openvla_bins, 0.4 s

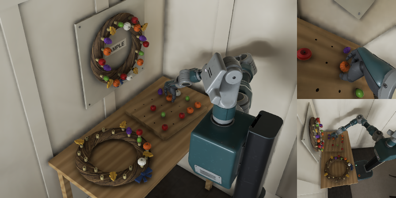R 119 -12 2043, -4 77 63, -51 -56 65, 33, tips 15 14 124, 15 80 125, 6 43 74, -10 41 66, -22 39 60. Base. Camera 1317, 0 -78 -62

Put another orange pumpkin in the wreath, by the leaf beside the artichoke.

128 128 128 128 128 128 57 128 133 128 128 123 128 128 128 128 128 128 128 128 128 127 128 128 128
